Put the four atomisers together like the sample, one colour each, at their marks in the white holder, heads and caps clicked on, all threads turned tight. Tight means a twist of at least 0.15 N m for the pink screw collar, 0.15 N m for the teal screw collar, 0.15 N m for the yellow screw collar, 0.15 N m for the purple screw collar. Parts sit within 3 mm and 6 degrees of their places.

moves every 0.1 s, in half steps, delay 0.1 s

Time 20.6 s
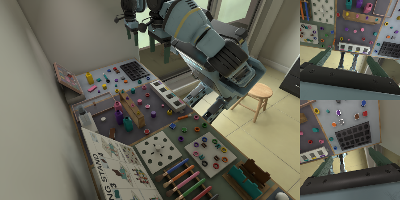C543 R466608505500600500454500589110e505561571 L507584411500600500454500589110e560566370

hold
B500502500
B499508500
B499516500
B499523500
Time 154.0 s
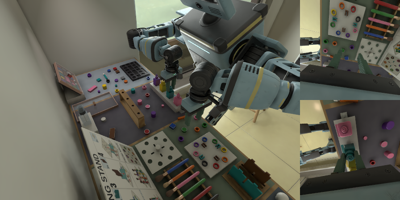C543 R524646427500600500412500453026e474594486 L539625353500600500415500448048e608570319

R500500500500616500500
R500500500500618500500
R500502500500616500500e502508499
R500502500501616498500
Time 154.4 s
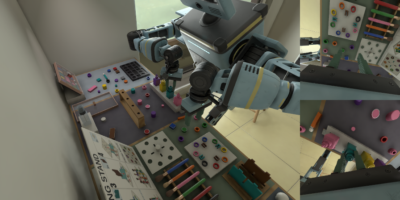C543 R524646427499600500407500537026e474597486 L538625353500600500415500448048e608570319

R500500500501616498500
R500500500500618500500e499508502
R500500500500618500500
R500502500500618500500
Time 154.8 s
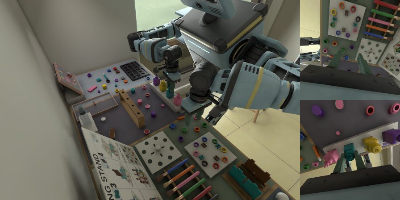C543 R524646427500600500468500595027e474599486 L538625353500600500415500448048e608569319

R500502500500618500500
R500502500500594500500
R500502500500546500500e500500500
R499500502500516500500
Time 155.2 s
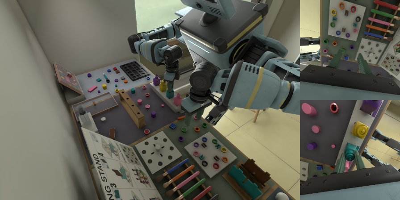C543 R524646427500600500545500589026e475602486 L539625353500600500415500448048e608569319

hold
hold
R498500501500502500513
hold
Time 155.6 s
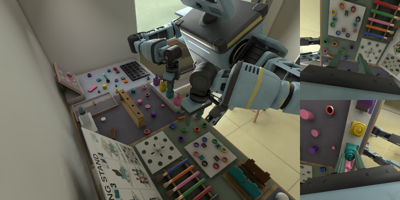C543 R524646427500600499550500587026e475601486 L539625353500600500415500448048e608569319

R500500500
hold
R500490500
R500468500
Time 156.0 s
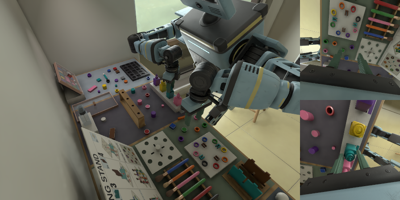C543 R524646427500600499550500586039e475601486 L538625353500600500415500448048e608569319

R498448501500492500500e494458498
R492436506500478500500e493430502
R482444514500454500500e489442520
R470472521500426500500e487476536
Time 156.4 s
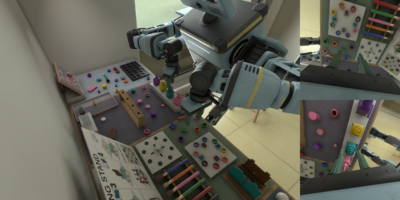C543 R522634428500600499540501592039e473589488 L539625353500600500415500448048e608569319

R462494527500408500500
R459500529500402500500
R462502527500402500500
R462502527502402501500
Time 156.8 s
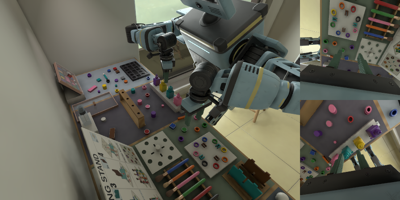C543 R515632433500600499482501598039e471590496 L538625353500600500415500448048e608569319

R459502529501400502500
R459502529500402500500
R460502527500402500500e493500550
R462502527500400500500e496498547
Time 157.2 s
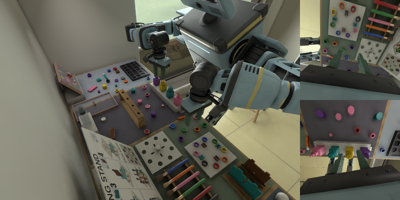C543 R507633439500600500421500561039e469592506 L539625353500600500415500448048e608569319

R462502527500400500500e499500545
R462502527500402500500
R459502529499402502500
R459502529499400502500
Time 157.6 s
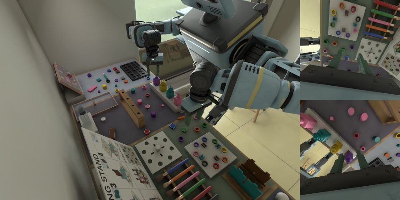C543 R498633445500600500400500491039e469592516 L539625353500600500415500448048e608569319

R462504527500400500500
R462510527500404500500e504502540
R462526525499412502500e506506541
R468546521499422502500
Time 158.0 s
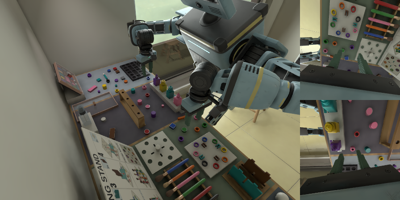C543 R490634452500600500432500426039e470593525 L538625353500600500415500448048e608569319

R477566517500438500500
R485584511502460501500
R490582506499478502500
R495566503500490500500
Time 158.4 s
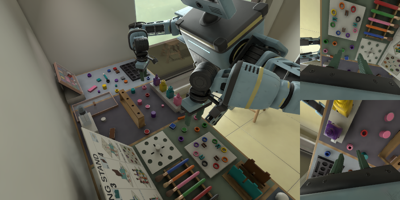C543 R484648455500600500472500404039e472599531 L539625353500600500415500448048e608569319

R499542502
hold
hold
hold
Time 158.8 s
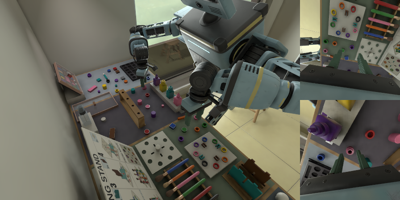C543 R484658456500600500477500403039e473604532 L538625353500600500415500448048e608569319

R500500500
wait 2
R501516498
R501532498
R501536498
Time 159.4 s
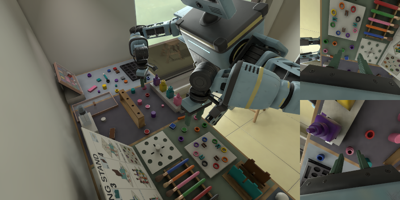C543 R484659456500600500477500403039e473605532 L539625353500600500415500448048e608569319

R500532500
R500520500
hold
hold
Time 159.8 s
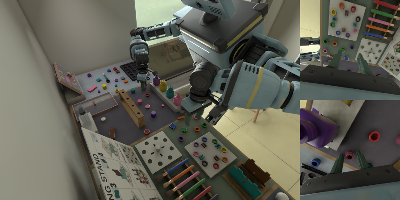C543 R484665456500600500477500403039e474608532 L538625353500600500415500448048e608569319

R500500500499500502481
hold
R500500500500500500500
hold
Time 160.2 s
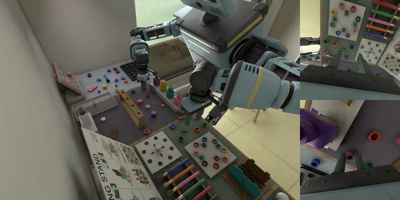C543 R484665455499600500477500403027e474608532 L539625353500600500415500448048e608569319

hold
hold
R500482500500500500490e495486503
R502458499500498500500e492474498
R508426494500492500500e490464491
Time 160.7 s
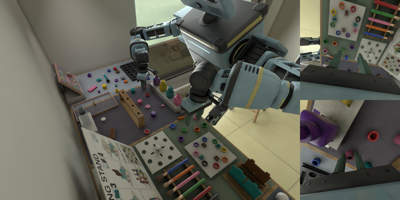C543 R484663455500600500477500403026e473607532 L538625353500600500415500448048e608569319

R516406488500480500500e488458484
R527408476500462500500e486456465
R538424466501448498500
R548448459501436498500
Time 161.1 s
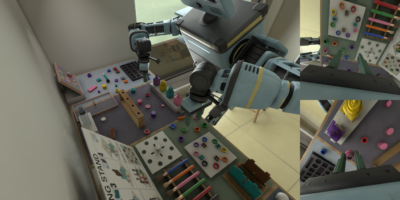C543 R490642451500600500504500400026e470596525 L539625353500600500415500448048e608569319

R553468454500428500500
R554482450500424500500
R556486451500422500500
R556488451500422500500
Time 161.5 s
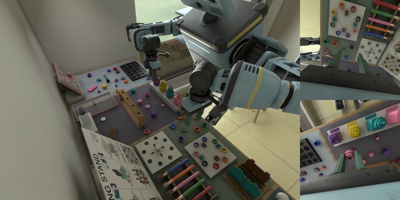C543 R500637441500600500551500414026e469595513 L539625353500600500415500448048e608569319

R556488451500424500500e506486429
R556488451500424500500
R556488453500424500500
R556488451498422499500
